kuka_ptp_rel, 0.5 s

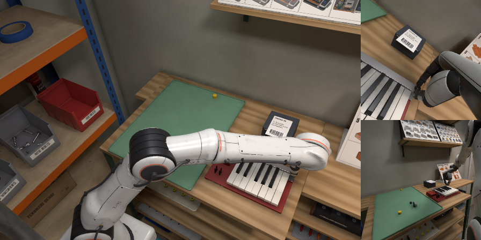R joints 53 32 78 19 58 -83, 565 -488 947, -2 -1 -100, 100 -7 -1, 2, tips 22 49 177, 23 82 179, 9 63 99, -14 58 88, -31 58 79. Torso joints 443. Base. Camera -86 -450 1801, 58 38 -71, 47 -88 -9

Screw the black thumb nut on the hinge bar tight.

GRIP(7.2)
SET_thumb({thumb_x -13.5, thumb_y -7.2, thumb_z 1.2})
SET_index({index_x 8.5, index_y 7.6, index_z 1.2})
